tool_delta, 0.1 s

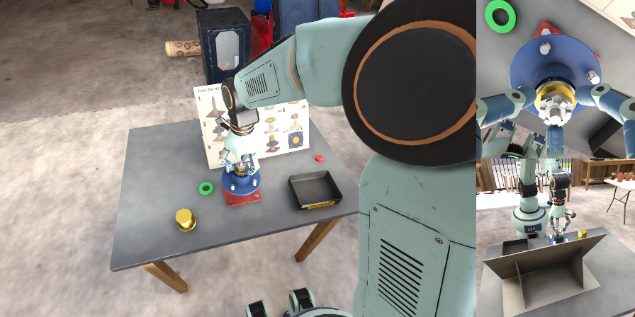R 9 506 396, 0 100 1, 97 0 25, 43, tips 0 -29 146, 25 15 147, -26 14 146. Base. Camera 650, 0 77 64, 100 0 0

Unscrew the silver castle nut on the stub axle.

R500500500500500544492t500504500i496498500m504498500 B500500500
